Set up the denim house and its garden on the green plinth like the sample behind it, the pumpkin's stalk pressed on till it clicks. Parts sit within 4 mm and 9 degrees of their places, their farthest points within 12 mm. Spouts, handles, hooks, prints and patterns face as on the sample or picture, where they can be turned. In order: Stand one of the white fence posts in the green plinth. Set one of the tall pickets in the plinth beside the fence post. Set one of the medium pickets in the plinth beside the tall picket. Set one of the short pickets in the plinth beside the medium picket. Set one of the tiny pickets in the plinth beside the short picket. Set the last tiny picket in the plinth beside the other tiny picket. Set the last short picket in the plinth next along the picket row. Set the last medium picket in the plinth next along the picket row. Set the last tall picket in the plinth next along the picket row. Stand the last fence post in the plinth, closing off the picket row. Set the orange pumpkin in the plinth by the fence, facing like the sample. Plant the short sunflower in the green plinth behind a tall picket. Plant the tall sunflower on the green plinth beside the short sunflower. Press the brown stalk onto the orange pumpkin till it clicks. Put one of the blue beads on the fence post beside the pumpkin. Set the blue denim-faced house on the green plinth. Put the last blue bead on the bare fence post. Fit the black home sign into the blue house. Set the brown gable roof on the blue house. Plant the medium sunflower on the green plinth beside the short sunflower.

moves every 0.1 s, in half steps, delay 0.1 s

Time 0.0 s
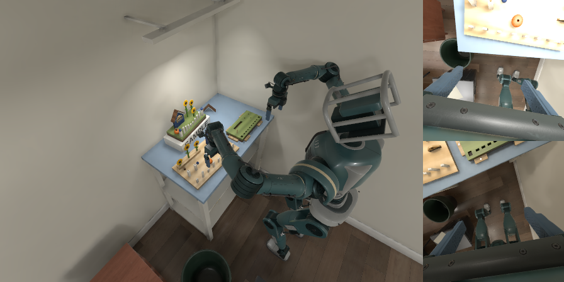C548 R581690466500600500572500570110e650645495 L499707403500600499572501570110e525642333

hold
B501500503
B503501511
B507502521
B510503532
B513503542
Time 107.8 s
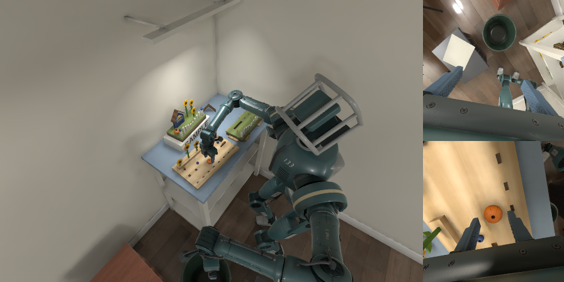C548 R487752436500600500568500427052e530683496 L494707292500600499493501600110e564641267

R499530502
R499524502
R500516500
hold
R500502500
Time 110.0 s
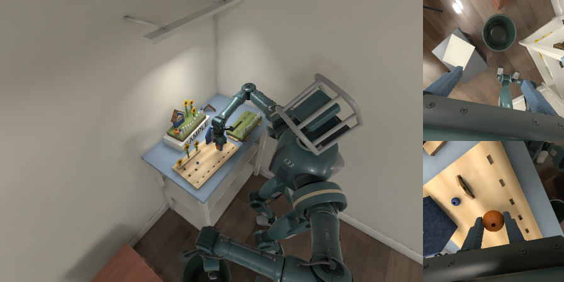C548 R506745459500600500547500412037e559680515 L494707292500600500493500600110e564641267

R564488576500526500500
R562488578500526500500
R562490578500526500500
R562490576501526498500e609504500
R558490570501524498500e599506493
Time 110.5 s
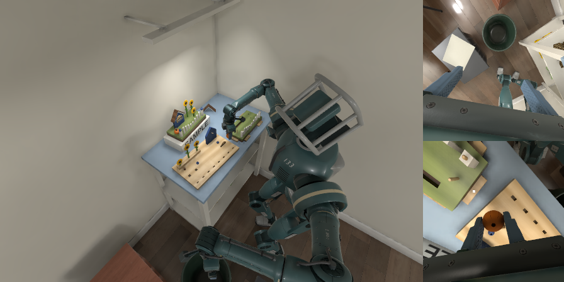C548 R523742480500600500524500403037e590680520 L494707292500600500493500600110e564641267

R548492561500520500500e583508488
R539498550500516500500
R532506539501514498500
R521512525
R510514514
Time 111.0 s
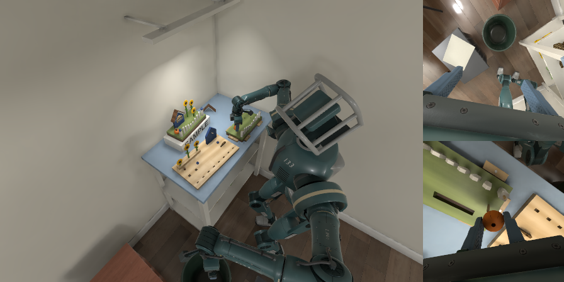C548 R534742494500600500508499400037e606681517 L494707292500600499493501600110e564641267

R503510505
hold
hold
hold
R500502500
R499506497
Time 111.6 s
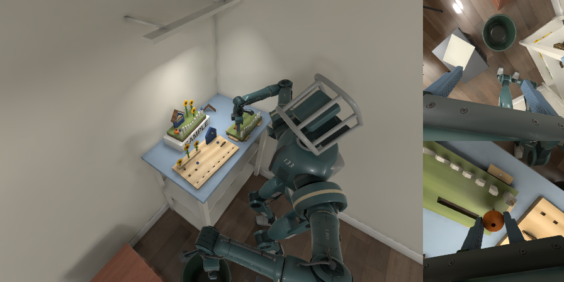C548 R535744495501600500508500400037e606681517 L494707292500600499493501600110e564641267

R499508497
R501508498
R500508500
R500510500
R500510500
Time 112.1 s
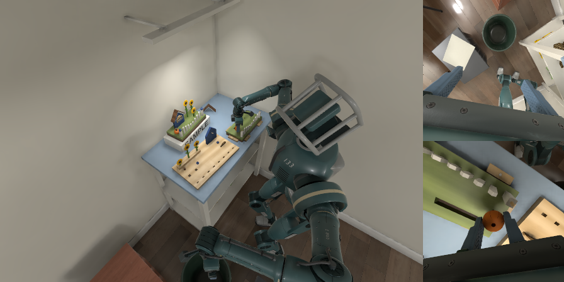C548 R535746495501600500508500400037e606681517 L494707292500600499493501600110e564641267

R500510500
R500508500
hold
hold
hold
R500508500
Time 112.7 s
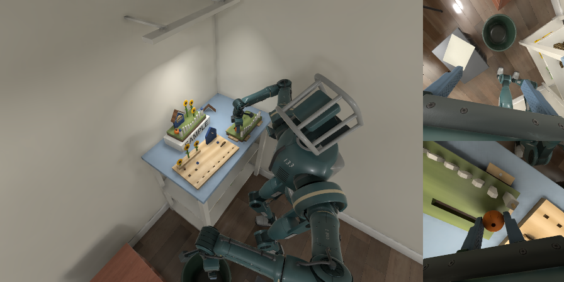C548 R535748495501600500508500400037e605680517 L494707292500600499493501600110e564641267

R500516500
R500522500
R500522500
R500520500
R500518500
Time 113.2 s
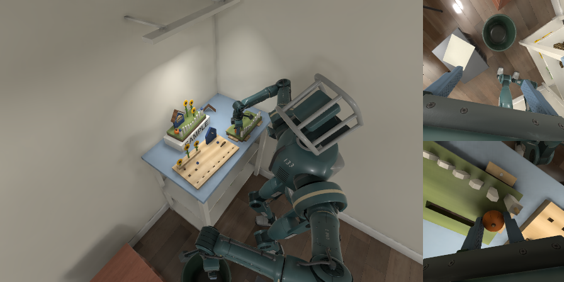C548 R535753495501600500508500400037e604680517 L494707292500600499493501600110e564641267

R500512500
R500504500
hold
hold
R500500500
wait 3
R500500500500500500510
hold
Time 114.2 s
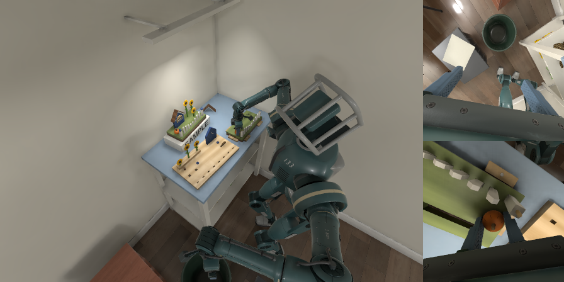C548 R535754495501600500508500400037e604680518 L494707292500600500493501600110e564641267

hold
hold
R500498500
R500492500
R500482500
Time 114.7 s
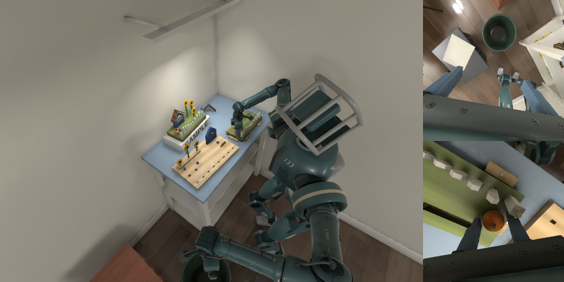C548 R535753495501600500508500400047e604680517 L494707292500600499493501600110e564641267

R500468500
R499452497
R492436493
R478426485500496500480
R457428470500490500500
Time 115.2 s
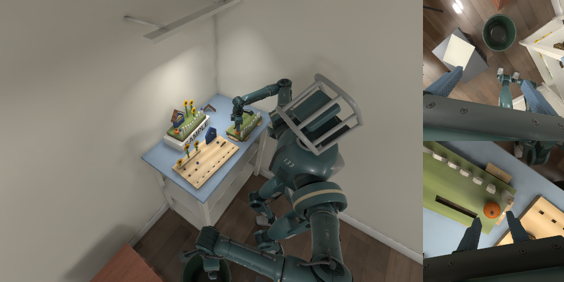C548 R533739493500600500509500400044e604680518 L494707292500600499493501600110e564641267

R440438458500486500500
R428454448500484500500
R421466444500482500500
R418476441500480500500
R416480440500480500500
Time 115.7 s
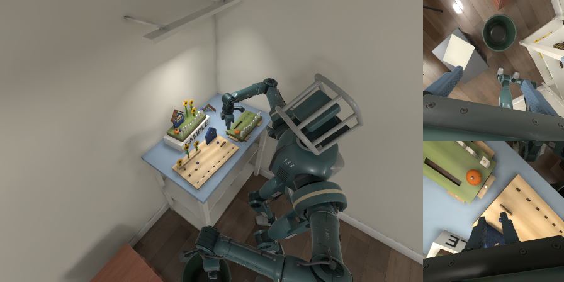C548 R513727479500600500525500403027e577679519 L494707292500600499493501600110e564641267

R416484440500480500500
R414484440499478502500e397488468
R416484440499480502500e403482462
R416482440501480503500
R416482440502480501500
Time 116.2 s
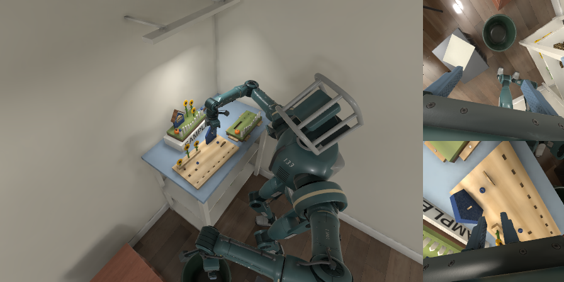C548 R490722463500600500543500410027e548676510 L494707292500600499492501600110e564641267

R414482440500480500500
R416484440499480502500
R416482440499480502500
R416482440499480502500
R416484440499480502500
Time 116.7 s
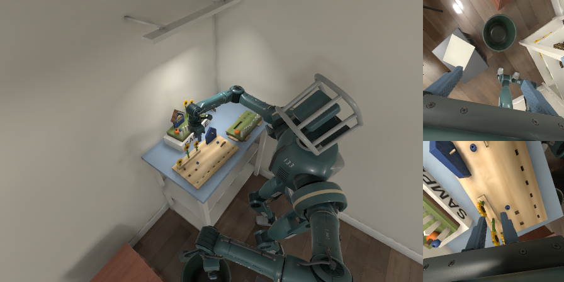C548 R467718447501600500559500419027e526673492 L494707292500600499493501600110e564641267

R416490440499480502500
R416498440499480502500
R419514443501480503500
R431534453501484503500
R449554468499488502500
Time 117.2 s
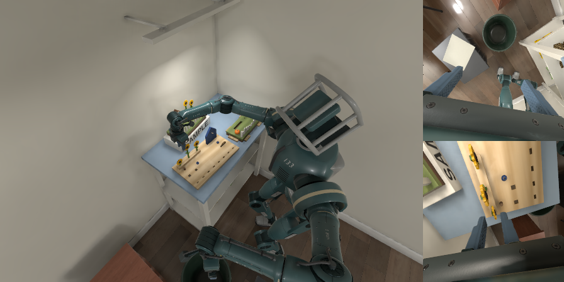C548 R446720431500600500572500431027e512673467 L494707292500600499493501600110e564641267

R468566482
R483566493
R492556498
R497540501
R499526502
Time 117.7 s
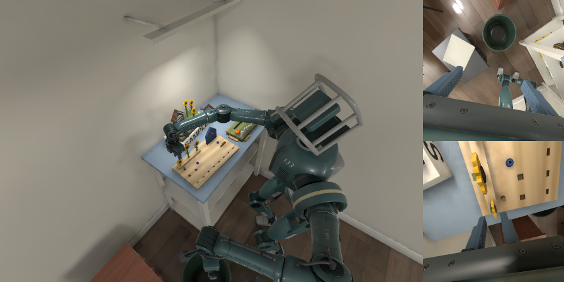C548 R442735428500600500574500433027e510680461 L494707292500600499493501600110e564641267

hold
hold
hold
hold
R501516498501500498500
R501534498
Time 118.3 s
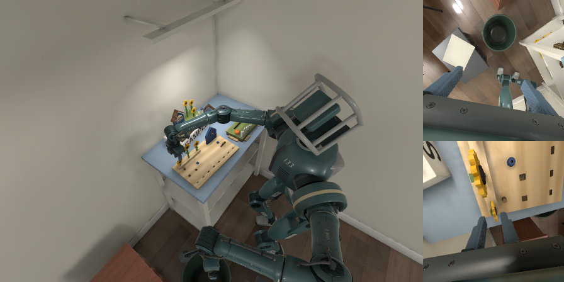C548 R442737428500600500574500433027e510681460 L494707292500600499493501600110e564641267

R501544498
R500544500
R500534500
R500522500
R500510500
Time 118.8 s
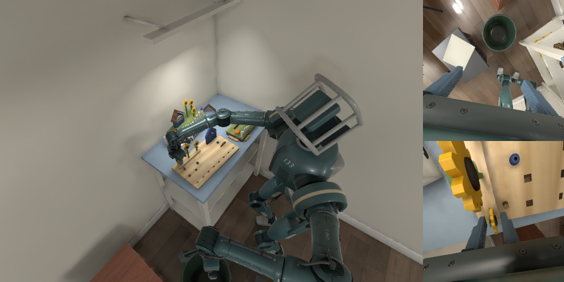C548 R442747428501600500574499433027e510686459 L494707292500600499493501600110e564641267

hold
hold
R500500500500500500473
hold
hold
hold
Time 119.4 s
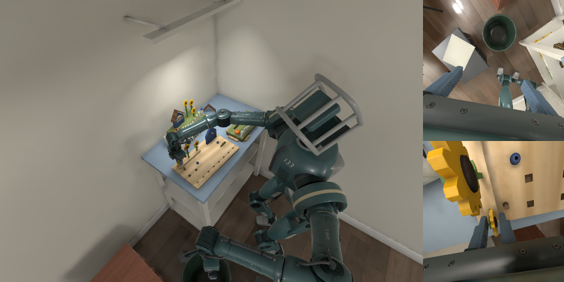C548 R442747428500600500574500433013e510686459 L494707292500600499493501600110e564641267

hold
hold
R500498500
R500486500
R500470500
R502458501
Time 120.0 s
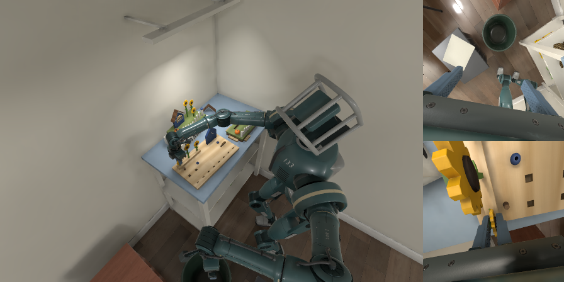C548 R442745428500600500574500433012e510684460 L494707292500600499493501600110e564641267

R504454499
R516460495
R536466490
R566480495501498498500
R591488505e533490588
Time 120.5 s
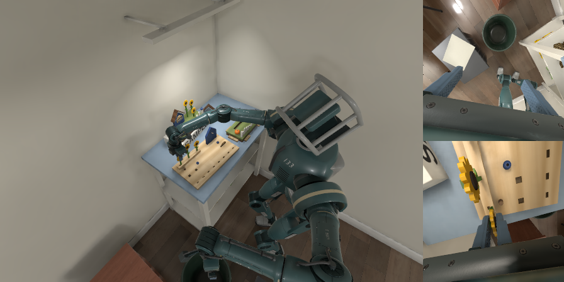C548 R447735427500600500574500433012e513680469 L494707292500600500493500600110e564641267

R602494521498498499500e544494593
R602496536e553494594
R598498549499498497500
R591498558501498498500
R586498567
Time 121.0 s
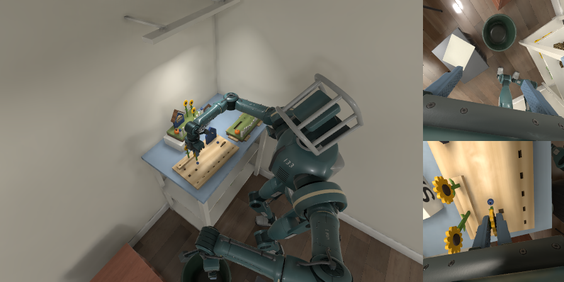C548 R474733436500600499576500435012e527679493 L494707292500600500493500600110e564641267

R583496570501498498500
R580496573
R577496576
R574498579
R573498581500498500500
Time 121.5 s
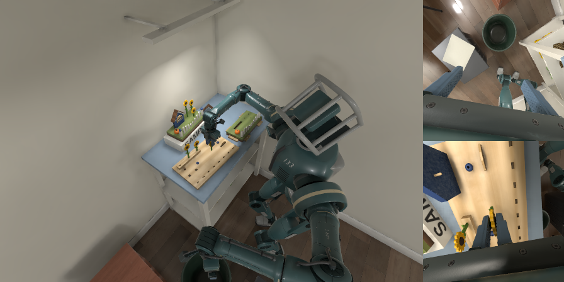C548 R495732455500600500576500435012e550679511 L494707292500600500493500600110e564641267

R571496581
R569496580501498498500
R569496582
R569498582
R569496582500498500500
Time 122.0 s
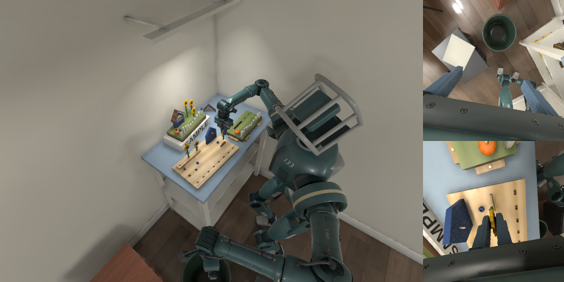C548 R514731477500600500577500436012e580679519 L494707292500600500493500600110e564641267

R569496582
R566496583e606508489 Le500500500
R566496583
R566496583
R569496582501498498500
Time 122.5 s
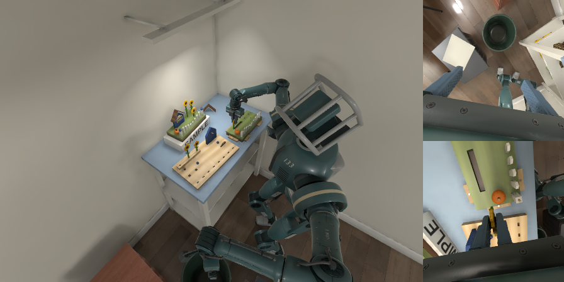C548 R533730499500600499578500437012e609680516 L494707292500600500493500600110e564641267

R569496580e578506470
R571496581e573506468
R572498579502498501500e565506466
R572500577e559504466
R567510569e549504469
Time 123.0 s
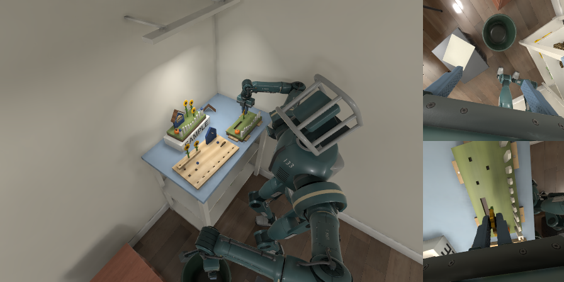C548 R552729521500600500579500438012e628682507 L494707292500600500493500600110e564641267

R557522558e535504475
R542534540501498498500
R526542525
R513538512500500500500
R505524506
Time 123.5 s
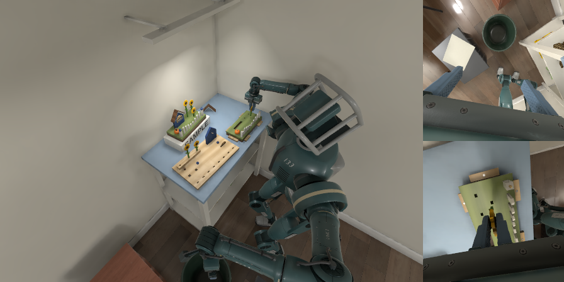C548 R564737533501600500579499439012e633683503 L494707292500600499493501600110e564641267

R500512500
hold
hold
hold
R500502500
R500506500
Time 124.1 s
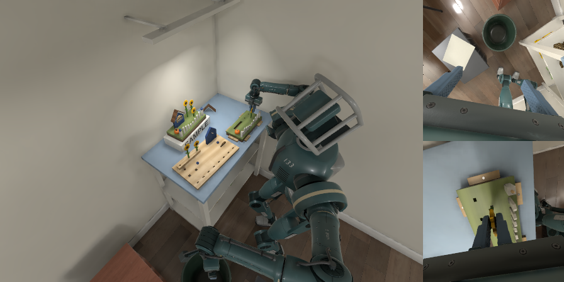C548 R565739533500600500579500439012e634683503 L494707292500600499493501600110e564641267

R498508499
R498508499
R500508500
R500510500
R500512500
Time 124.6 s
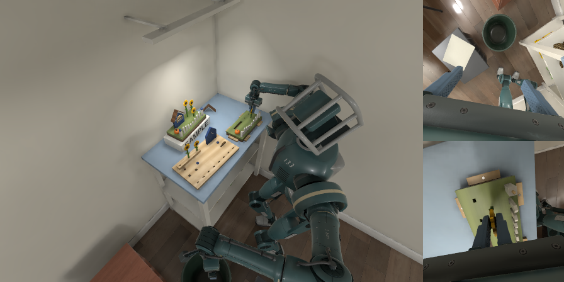C548 R564741533500600500579500439012e633683503 L494707292500600500493501600110e564641267

R500512500e500508500
R500512500e500508500
R500514500e498510499
R500514500e500502500
R500514500
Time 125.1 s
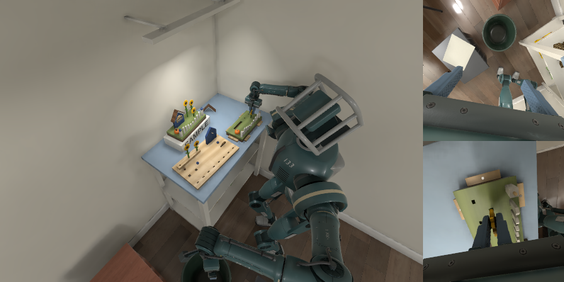C548 R565744533500600500579500439012e633684503 L494706292500600499493501600110e564641267

R500512500
hold
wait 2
R500506500
R500500500498500499510
hold
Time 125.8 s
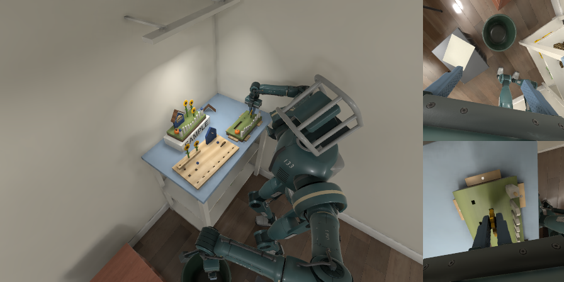C548 R564744533500600500579500439012e633684503 L494707292500600500493500600110e564642267

hold
hold
R500498500
R500486500
R501470498
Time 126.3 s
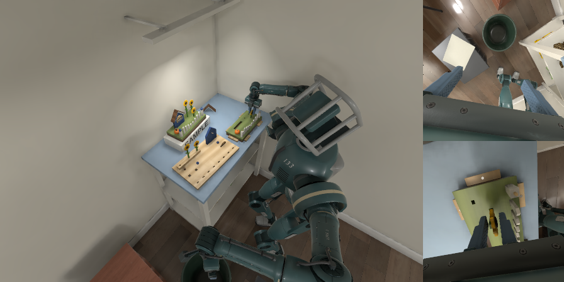C548 R564743533500600499579499439022e633683503 L494707292500600499493501600110e564642267

R500452500e503494499
R499440497e500498500
R487448488
R468462475500500500505
R445474456
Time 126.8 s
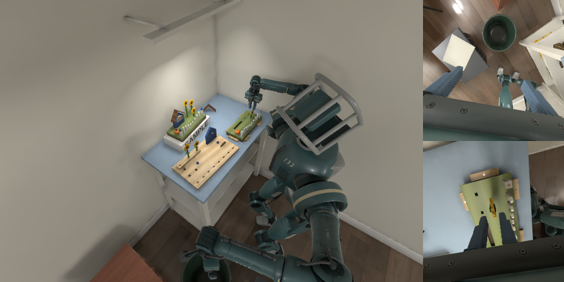C548 R561730530500600499579500439022e632682504 L494707292500600499492501600110e564641267

R425482439500502500500
R418488433e438498537
R417488430500502500500e427502538
R415488430e419498538
R415488430e414494534
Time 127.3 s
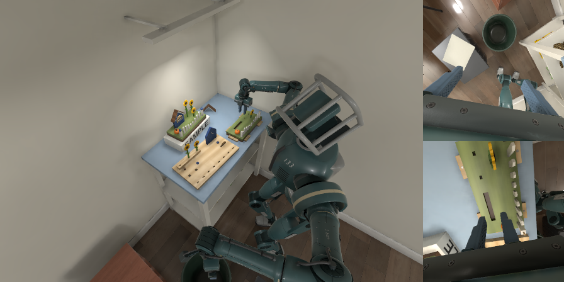C548 R540726512500600500578500438027e614680514 L494707292500600499493501600110e564641267

R415490430500502500500e405496529
R415488430
R414488432499502502500
R414488432499502502500
R416490432
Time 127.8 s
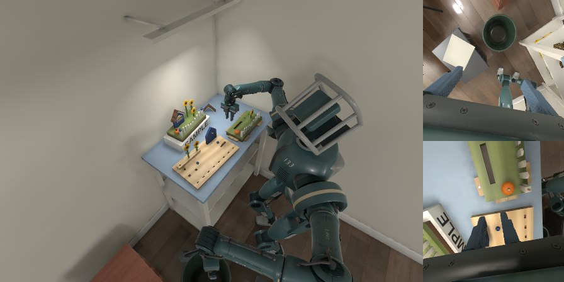C548 R517723493500600500577500436027e586679520 L494707292500600499493501600110e564641267

R417488430500502500500
R415488430
R414488432
R416488432499502502500
R417488430e402490457
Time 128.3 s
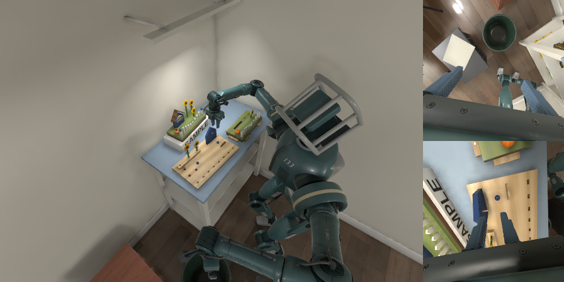C548 R494720475500600500576500435027e556678514 L494707292500600499493501600110e564641267

R415490430
R414488432499502502500
R414488432
R416488432
R420488435
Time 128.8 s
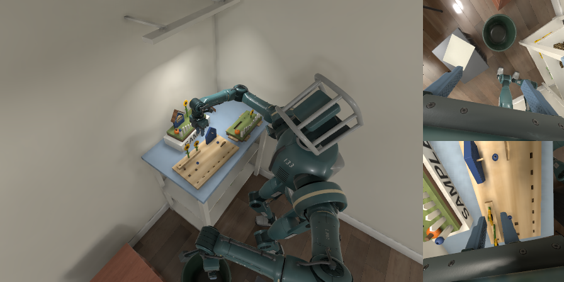C548 R471717456500600500575500434027e532676498 L494707292500600499493501600110e564641267

R427490440500502500500
R436496449
R449504461
R466512475501500503500
R481516486
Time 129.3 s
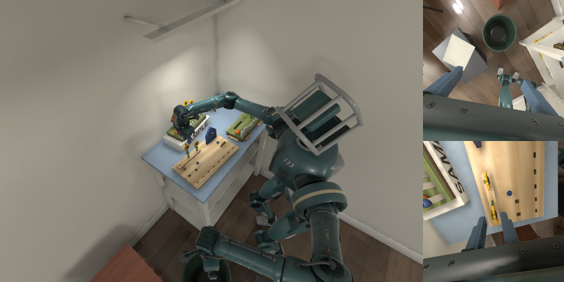C548 R455717443501600500575500433027e519674481 L494707292500600499493501600110e564641267

R491512495
hold
hold
hold
R501516498
R501532498498502499500
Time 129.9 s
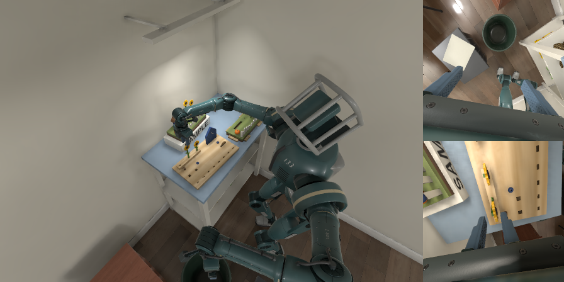C548 R454719442500600500575500433027e518675481 L494707292500600499493501600110e564641267

R501542498
R500542500
R500536500
R500524500
R500512500
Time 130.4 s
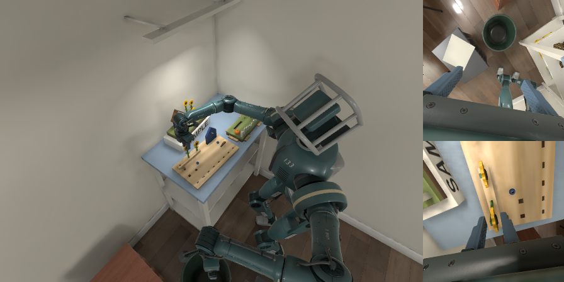C548 R454729442500600500574499433027e518680481 L494707292500600500493501600110e564641267

hold
hold
R500498500500500500473
hold
hold
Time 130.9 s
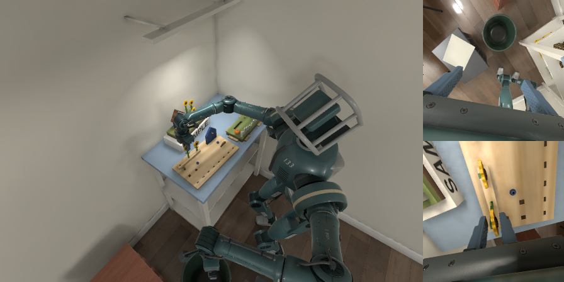C548 R454730442500600500574499433014e518680481 L494707292500600499493501600110e564641267

hold
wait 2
R501498498
R501486498
R501472498
R500460500
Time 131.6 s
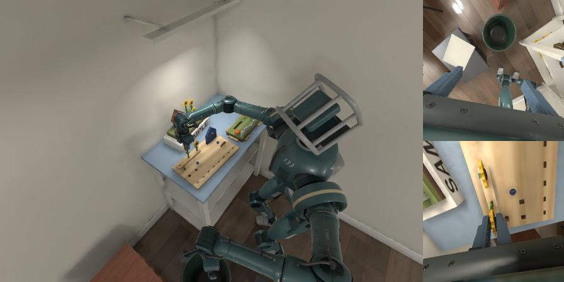C548 R454728442500600500574500433012e518679481 L494707292500600499493501600110e564641267

R502452501
R511442499
R525436501501498498500
R546444512
R568458523e538482554
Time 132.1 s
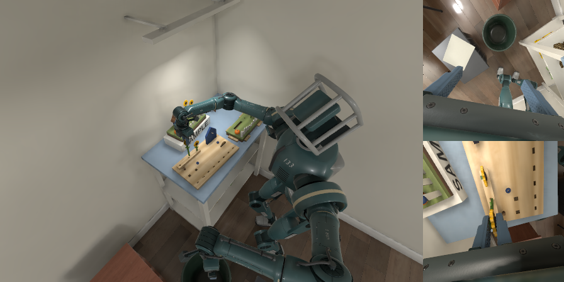C548 R458713442501600500575499433012e520673484 L494707292500600500493501600110e564641267

R584478541500498500500
R590496555
R591506566499498497500
R587510571499498497500
R583510576
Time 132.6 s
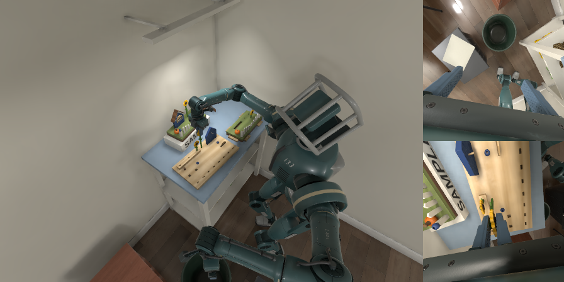C548 R480710455500600500576500435012e539674504 L494707292500600500493500600110e564641267

R581510577501498498500
R578512581
R576512580500498500500
R575510582500498500500
R575508582
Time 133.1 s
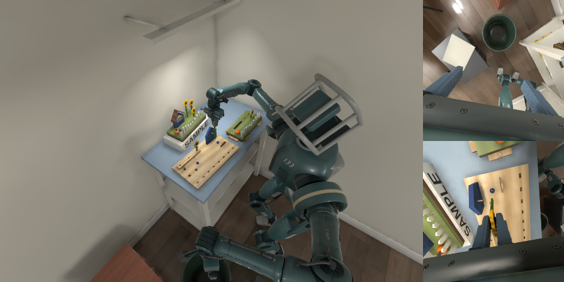C548 R501712477500600499577500436012e566677517 L494707292500600500493500600110e564641267

R573508581501498498500
R573510583
R573510583e601512504
R571508583500498500500e595516496 Le501504498
R571508581
